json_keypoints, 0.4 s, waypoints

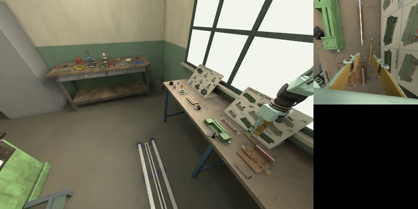R 802 -132 93, -2 2 -100, 61 -79 -3, 51. Base. Camera 55 252 728, 68 38 -63, 49 -87 0
{"arm": {"points": [804.9, -134.4, 213.3, 780.6, -104.2, 94.3, 823.8, -160.5, 92.3]}, "base": [0.0, 0.0, 0.000]}

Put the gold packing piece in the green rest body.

{"arm": {"points": [816.5, -148.6, 195.6, 803.1, -133.8, 75.6, 829.4, -164.0, 75.7]}, "base": [0.1, -0.1, 0.000]}
